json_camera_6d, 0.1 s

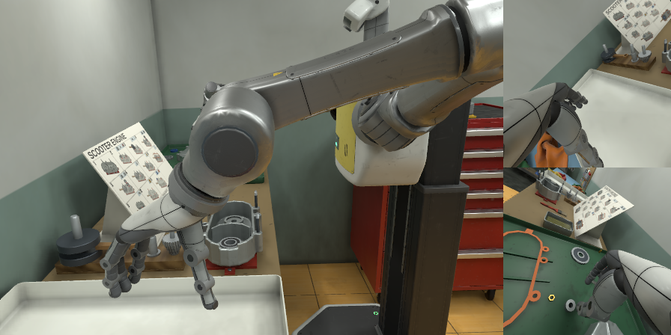R -209 -94 1565, 4 96 28, -48 27 -84, 23, tips 14 24 134, 17 78 135, 7 47 80, -11 43 71. L -105 152 448, 4 95 30, 94 7 -34, 104, tips 9 10 133, 25 -112 135, 6 -113 135, -11 -113 131. Base. Camera 1243, -4 -95 -30
{"right": {"position": [-0.209, -0.094, 1.565], "rotation": [0.879, 0.097, -0.468, -0.475, 0.268, -0.838], "gripper": 0.023, "thumb": [0.014, 0.024, 0.134], "index": [0.017, 0.078, 0.135], "middle": [0.007, 0.047, 0.080], "ring": [-0.011, 0.043, 0.071]}, "left": {"position": [-0.105, 0.152, 0.448], "rotation": [0.341, -0.291, 0.894, 0.939, 0.068, -0.336], "gripper": 0.104, "thumb": [0.009, 0.010, 0.133], "index": [0.025, -0.112, 0.135], "middle": [0.006, -0.113, 0.135], "ring": [-0.011, -0.113, 0.131]}, "base": [0.000, 0.000, 0.000]}

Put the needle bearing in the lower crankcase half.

{"right": {"position": [-0.210, -0.069, 1.582], "rotation": [0.871, 0.105, -0.480, -0.489, 0.280, -0.826], "gripper": 0.023, "thumb": [0.014, 0.024, 0.134], "index": [0.016, 0.078, 0.135], "middle": [0.007, 0.047, 0.079], "ring": [-0.011, 0.043, 0.071]}, "left": {"position": [-0.105, 0.152, 0.448], "rotation": [0.341, -0.292, 0.894, 0.939, 0.068, -0.336], "gripper": 0.104, "thumb": [0.009, 0.010, 0.133], "index": [0.025, -0.112, 0.135], "middle": [0.006, -0.113, 0.135], "ring": [-0.011, -0.113, 0.131]}, "base": [0.000, 0.000, 0.000]}
